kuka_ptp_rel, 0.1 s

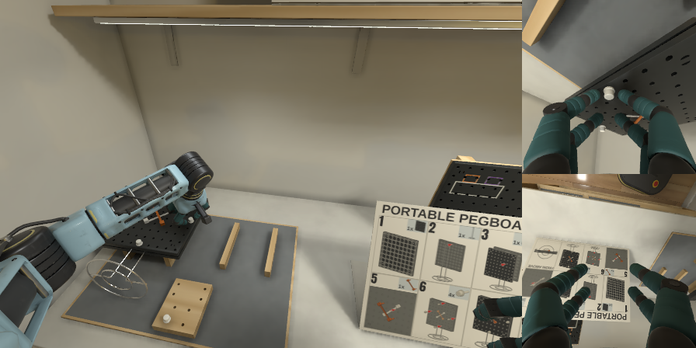R joints 137 74 -114 138 -79 81 134, 382 -213 1155, 32 11 -94, -32 95 0, 55, tips 19 -36 131, 19 35 131, -19 36 131, -19 -36 131. L joints 52 54 -51 87 42 -94 -5, 558 426 978, 21 39 -89, -88 47 0, 23, tips 19 20 131, 19 -20 131, -19 -16 130, -19 16 130. Torso joints 767. Base. Head 21 34. Camera 136 32 1485, 77 30 -57, 36 -93 0

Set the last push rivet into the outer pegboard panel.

R: GRIP(55.5)
L: PTP_REL {A1 0.23, A2 -0.06, A3 0.06, A4 -0.01, A5 0.06, A6 -0.26, A7 -0.10}
L: GRIP(24.4)
L: SET_middle({middle_x 0.0, middle_y -1.1, middle_z 0.3})
L: SET_ring({ring_x 0.0, ring_y 1.2, ring_z 0.3})
